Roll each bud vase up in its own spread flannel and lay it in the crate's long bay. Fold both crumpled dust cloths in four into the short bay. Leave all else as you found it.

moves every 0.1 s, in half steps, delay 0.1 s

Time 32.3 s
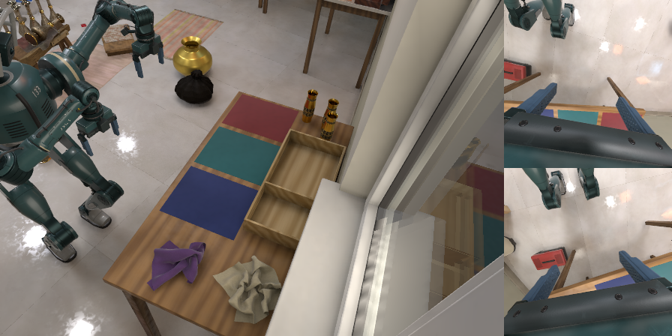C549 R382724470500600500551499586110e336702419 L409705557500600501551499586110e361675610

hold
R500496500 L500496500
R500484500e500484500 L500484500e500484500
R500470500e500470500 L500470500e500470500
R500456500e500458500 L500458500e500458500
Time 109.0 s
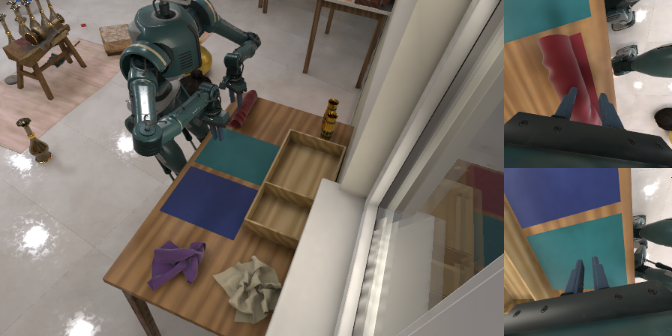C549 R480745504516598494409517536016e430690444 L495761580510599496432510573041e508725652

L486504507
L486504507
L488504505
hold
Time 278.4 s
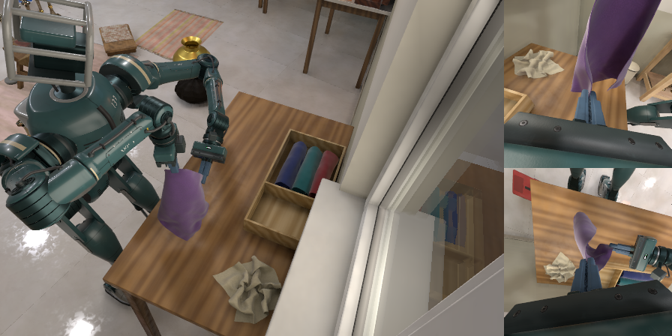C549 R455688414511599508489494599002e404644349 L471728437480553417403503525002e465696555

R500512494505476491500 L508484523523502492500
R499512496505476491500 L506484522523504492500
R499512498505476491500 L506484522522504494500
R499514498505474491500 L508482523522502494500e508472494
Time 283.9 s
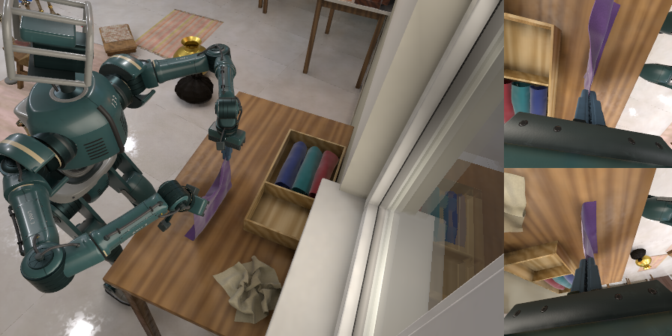C549 R471724409519586547407500538002e403680336 L491721457500600500407500537002e479673529

R521522491 L521522491
R519522491 L522522489
R519522491 L521522491
R521520493 L521522493
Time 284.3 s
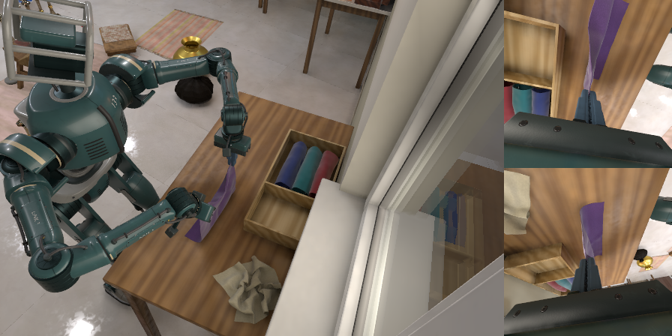C549 R475729408519586547407500538002e405682337 L495725455500600500407500537002e480674527

R521520493 L521522493
R521522491 L521522491
R521522491e509504506 L519520491
R521522491 L519520491
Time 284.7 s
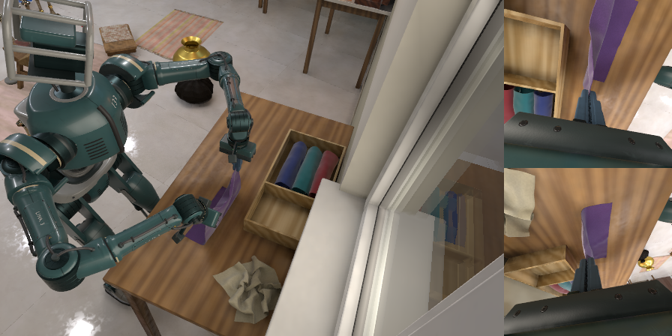C549 R480734406519586547407500538002e407685339 L500731453500600500407500537002e481677524

R521522491 L521522491
R519522491 L521522491
R519520491 L521522491
R521520491 L521522491
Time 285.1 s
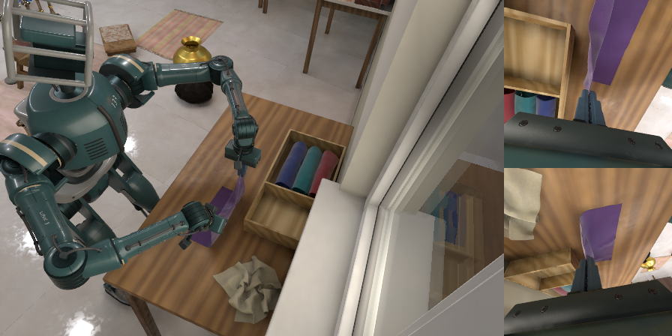C549 R485739404519586547407500538002e409687340 L505735451500600500407500537002e481679521

R521522493498498499500 L521522491
R519522493 L521520493
R519520493 L519518493
R517516492 L514518493
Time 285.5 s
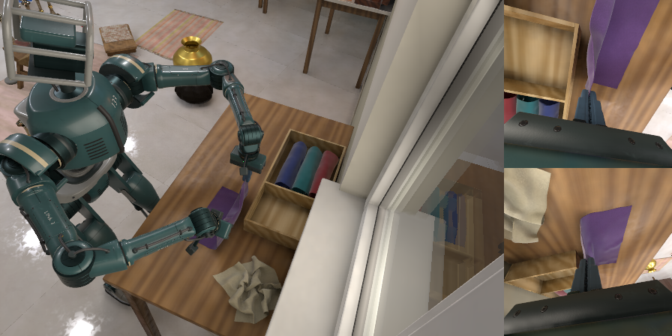C549 R489743402518587547407500537002e412690343 L510740450500600500407500537002e482682518

R512512495 L510514494
R507508498 L507508498
hold
hold
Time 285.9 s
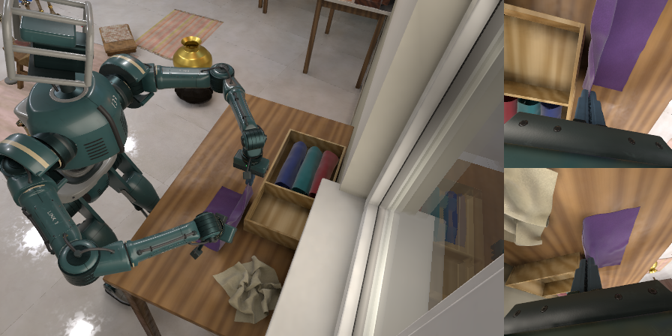C549 R491745402519586547407500537002e413691344 L511742449500600500407500537002e482683516

hold
hold
R498500499 L498500501e502494501
R495502503498496501500 L495502503499500498500e500494506
R488506505494492500500 L490506506497502495500e498498516
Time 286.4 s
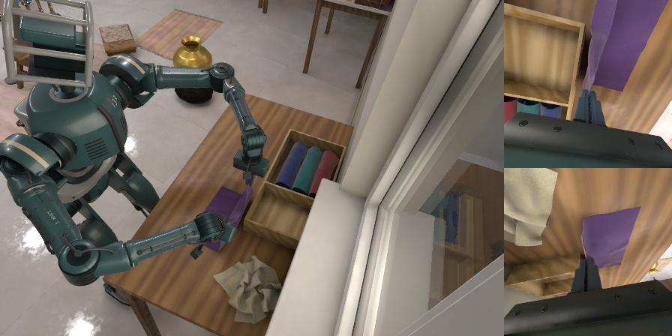C549 R491746402518587546407500536002e413691344 L511742449501600500407501537002e482682517

R485508508492488500500 L485510508498502493500
R481510509490486499500 L480512511496502493500
R478512511487484501500 L478512511496502493500
R478512511487484501500 L478514511496502493500
